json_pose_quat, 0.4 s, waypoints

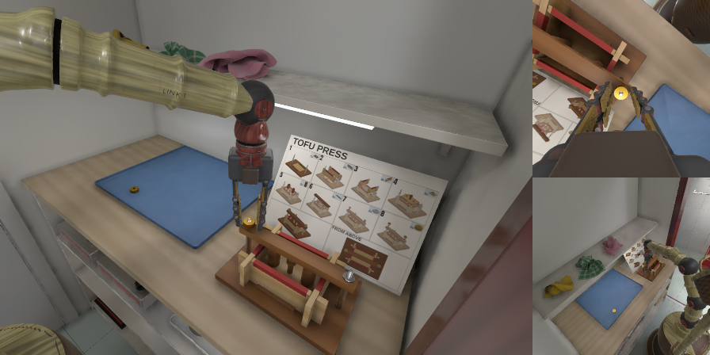R 592 -149 146, 0 -1 -100, -71 70 0, 37. Base. Camera 263 -484 554, 64 56 -52, 69 -72 6
{"arm": {"position": [0.592, -0.149, 0.146], "rotation": [0.004, 0.385, -0.923, 0.004], "gripper": 0.037}, "base": [0.000, 0.000, 0.000]}

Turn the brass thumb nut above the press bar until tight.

{"arm": {"position": [0.592, -0.149, 0.145], "rotation": [0.004, 0.383, -0.924, 0.004], "gripper": 0.000}}
